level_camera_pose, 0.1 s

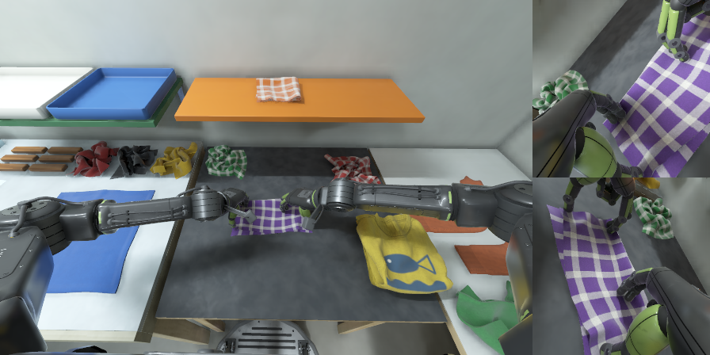R 95 593 350, 1 100 0, -73 1 69, 67, tips 15 6 124, 24 89 125, 6 88 125, -10 40 66, -21 40 59. L -92 592 358, 0 100 1, -32 0 -95, 69, tips 15 -5 125, 24 -89 126, 6 -89 125, -10 -40 66, -21 -39 60. Base. Camera 609, 0 75 66, 100 0 0
R524648338501600500427501569067t500500500i500500500m500500500r500500500l500500500 L477648339500600501468500405069t500500500i500500500m500500500r500500500l500500500 B500500500

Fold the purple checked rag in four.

R524649337501600500427501569078t500495500i500504500m499509499r500500499 L477648339500600501468500405078t500505500i500496500m500496500
